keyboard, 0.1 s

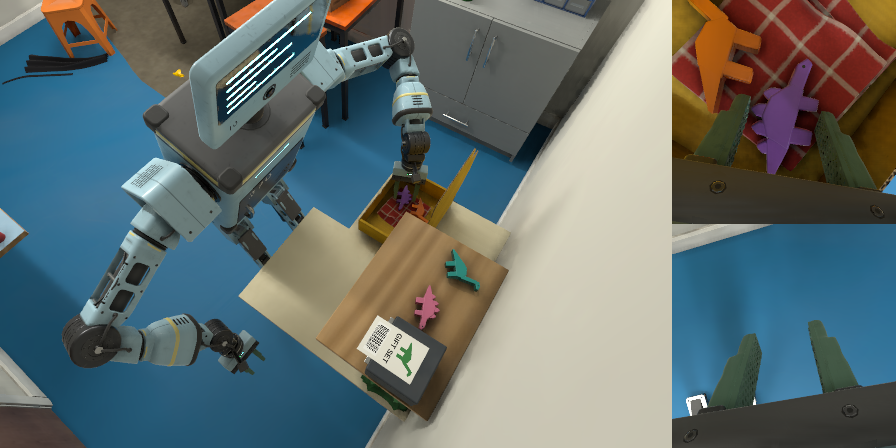R -294 1254 163, 35 90 -25, -60 1 -80, 40. L 203 1140 702, -8 93 -35, -98 0 21, 54. Base. Camera 1936, -3 89 46, 100 3 0

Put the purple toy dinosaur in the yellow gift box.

L> z12
